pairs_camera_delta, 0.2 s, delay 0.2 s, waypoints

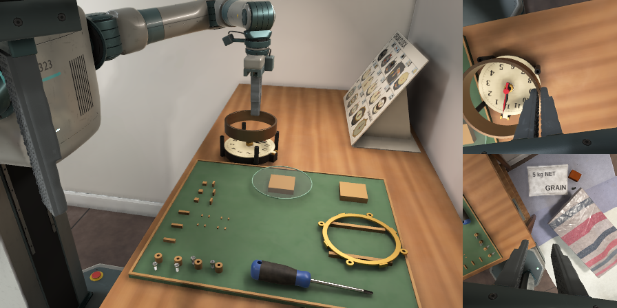R -155 40 264, 0 87 49, -73 33 -59, 40. L 70 -126 1069, 0 88 48, 25 -47 85, 5. Base. Camera 508, 0 -88 -48

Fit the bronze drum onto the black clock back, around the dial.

R: position x=+0 y=+0 z=+0 | L: position x=-1 y=+3 z=+0 rotation rx=-0.2 ry=+0.2 rz=+0.1 grip=-5 | base forward=+0 left=+0 turn_left=+0.0
